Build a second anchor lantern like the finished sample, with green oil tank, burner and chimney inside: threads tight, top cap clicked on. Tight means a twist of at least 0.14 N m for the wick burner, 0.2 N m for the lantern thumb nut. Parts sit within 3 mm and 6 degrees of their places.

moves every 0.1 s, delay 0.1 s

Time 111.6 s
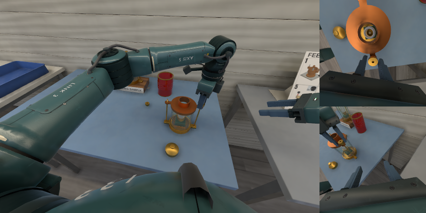C544 R596571321454564561580500560063e632558217 L544578335501600501563499578031e472531316 E513544

L500500500500553500500
L500500499500553500500
L500500499500553500500
L500500499500554500492
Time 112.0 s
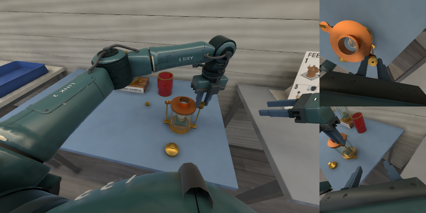C544 R596571321454564561580500560063e632558217 L544578335501600501599499512025e472531316 E513544

L500500499500554500500
L500500499500553500500
L500500499500553500500
L500500499500554500500
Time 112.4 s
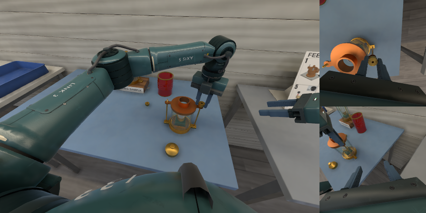C544 R596571321454564561580500560063e632558217 L544578335501600501579500439025e472531316 E513544

L500500499500554500500
L500500499500553500500
L500500500500553500500
L500500500500553500500
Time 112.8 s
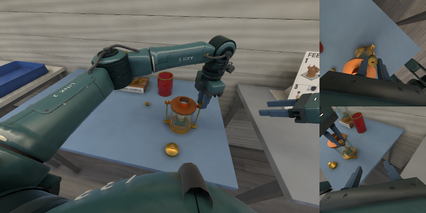C544 R596571321454564561580500560063e632558217 L544578335501600500513500401025e472531316 E513544

L500500500500553500500
L500500500500554500500
L500500500500554500500
L500500500500553500500
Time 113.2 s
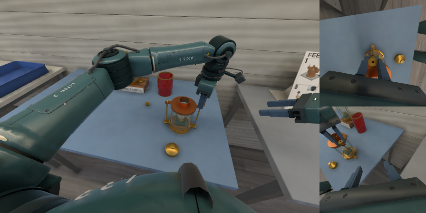C544 R596571321454564561580500560063e632558217 L544578335501600500439500420025e472531316 E513544

L500500500500553500500
L500500500500553500500
L500500500500554500500
L500500500500554500500
